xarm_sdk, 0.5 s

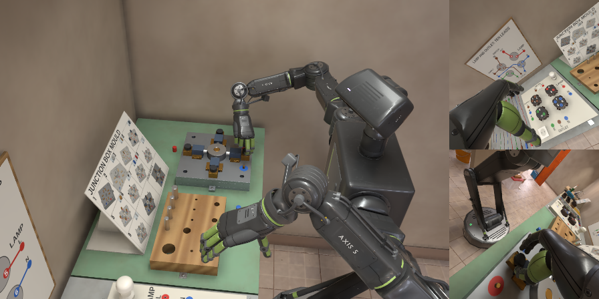R 351 -397 95, 1 1 -100, -29 96 1, 35, tips 15 22 124, 24 72 125, 6 72 125, -10 41 64, -22 40 58. L 352 388 471, 0 0 -100, -100 0 0, 96, tips 15 12 123, 21 -106 124, 4 -106 125, -13 -107 122, -28 -104 102. Base. Camera 350 936 1173, 5 -77 -63, -100 -9 3
right.set_servo_cartesian([351.3, -397.0, 94.6, 179.7, 0.6, -163.2])
right.set_gripper_position(311)
right.move_thumb(14.7, 21.7, 124.3)
right.move_index(23.7, 72.1, 125.3)
right.move_middle(6.4, 71.7, 125.2)
right.move_ring(-9.9, 41.2, 64.3)
right.move_little(-21.7, 39.6, 58.2)
left.set_servo_cartesian([352.2, 388.4, 470.9, 180.0, 0.0, -90.0])
left.set_gripper_position(850)
left.move_thumb(15.0, 12.0, 123.1)
left.move_index(21.1, -105.7, 124.2)
left.move_middle(4.0, -106.2, 125.3)
left.move_ring(-12.6, -106.9, 121.5)
left.move_little(-28.2, -104.4, 102.2)
base.move(0.0, 0.0, 0.0)

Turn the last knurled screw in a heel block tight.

right.set_servo_cartesian([351.4, -397.5, 94.3, 179.9, 0.3, -103.2])
right.set_gripper_position(312)
right.move_thumb(14.8, 21.8, 124.3)
right.move_middle(6.4, 71.6, 125.2)
right.move_ring(-9.9, 40.2, 65.9)
right.move_little(-21.1, 38.6, 59.9)
left.set_servo_cartesian([352.7, 389.0, 470.5, 179.9, -0.1, -90.0])
